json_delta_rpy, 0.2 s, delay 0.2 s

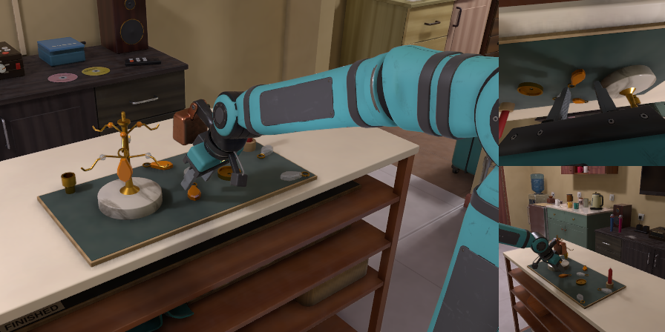R 645 -124 64, 56 -4 -83, 5 100 -2, 45. Camera -57 567 615, 56 -69 -47, -77 -64 3

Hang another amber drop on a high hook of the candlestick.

{"arm": {"position": {"x": 5.4, "y": -2.3, "z": 1.7}, "rotation": {"roll": 0.1, "pitch": -0.1, "yaw": 7.9}}}
